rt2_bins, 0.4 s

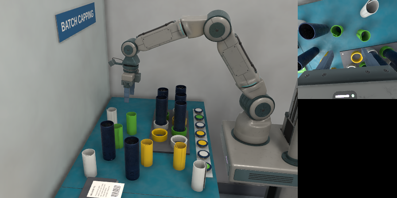R 610 -8 251, 7 -1 -100, -7 -100 0, 76. Base. Camera 369 1061 756, 13 -89 -43, -99 -14 0

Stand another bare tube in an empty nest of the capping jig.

0 162 190 114 128 135 128 80 128 128 128
